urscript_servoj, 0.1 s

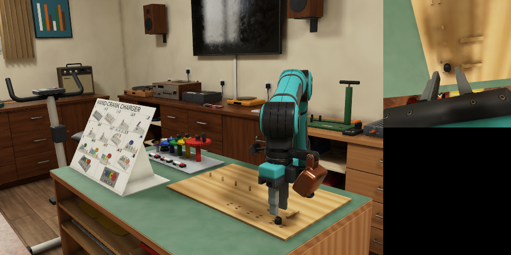R joints -34 32 64 0 83 -66, 817 504 53, 0 0 -100, -99 -16 0, 33. Camera 1467 1043 446, -58 -79 -22, -80 60 -4
servoj([-0.5884, 0.5624, 1.1208, -0.0023, 1.4546, -1.1437])
rq_move(179)

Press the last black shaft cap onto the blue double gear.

servoj([-0.5876, 0.5599, 1.1246, -0.0023, 1.4532, -1.1444])
